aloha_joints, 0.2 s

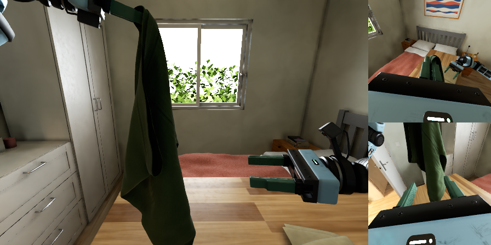R joints 83 57 -35 113 118 -45 145, 519 -155 358, 33 93 -14, 94 -32 7, 70. L joints 150 27 -69 55 129 -64 146, 596 88 674, 40 -89 -23, -91 -36 -19, 3. Torso joints 397. Base. Head 0 15. Camera 211 0 550, 97 0 -26, 0 -100 0
[2.615, 0.469, -1.204, 0.959, 2.247, -1.113, 2.548, 0.03, 1.456, 0.989, -0.606, 1.981, 2.060, -0.789, 2.529, 0.64, 0.397, 0.000, 0.000, 0.000, -0.001, 0.264]

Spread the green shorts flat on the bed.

[2.626, 0.467, -1.236, 0.968, 2.197, -1.067, 2.598, 0.00, 1.468, 0.962, -0.629, 1.985, 2.030, -0.762, 2.563, 0.64, 0.397, 0.000, 0.000, 0.000, -0.001, 0.264]
